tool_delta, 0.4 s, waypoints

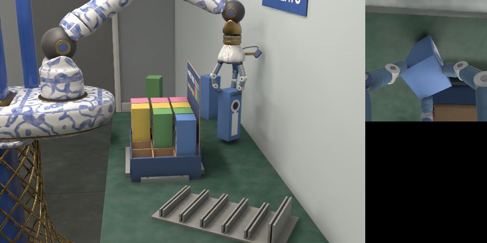R 162 377 1536, 0 100 0, -36 0 -93, 58, tips 0 -38 147, 28 17 146, -34 21 146. Base. Camera 569, 0 31 95, 100 0 0

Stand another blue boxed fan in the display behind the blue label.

R436512430503499527485t500511497i492496498m512490497 B500500500
